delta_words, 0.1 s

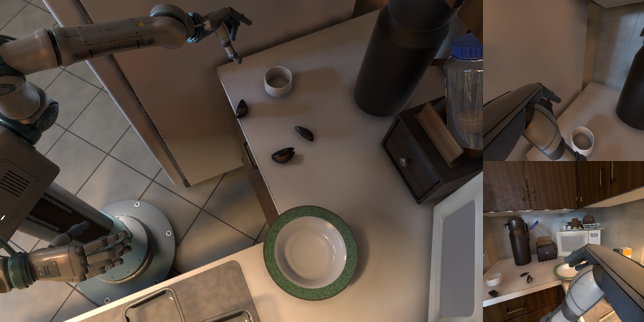R -334 705 170, 42 63 65, 91 -31 -29, 93, tips 15 -10 122, 21 103 119, 4 105 123, -13 105 119, -28 101 98. L -54 725 658, 58 81 -10, -25 7 -96, 65, tips 15 10 122, 16 -103 119, 6 -37 89, -9 -33 84, -20 -34 77. Camera 1889, -7 91 41, 100 8 0

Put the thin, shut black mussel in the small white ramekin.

R right 0 L close 1t500500500i500501500m500501499r500502494l502501495
